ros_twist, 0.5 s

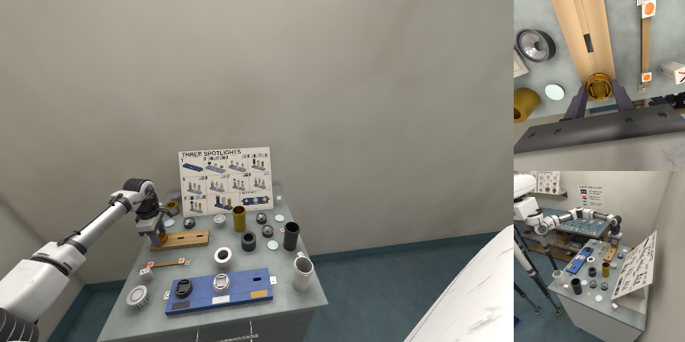R 803 66 938, 0 0 -100, -93 37 0, 44. Base. Camera 249 -44 1484, 75 -42 -51, -49 -87 0

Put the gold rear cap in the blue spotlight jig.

twist: {linear: {x: -0.034, y: -0.028, z: 0.089}, angular: {x: 0.00, y: 0.00, z: 0.00}}
gripper: {position: 0.034}
cmd_vel: {linear: {x: 0.000, y: 0.000}, angular: {z: 0.000}}
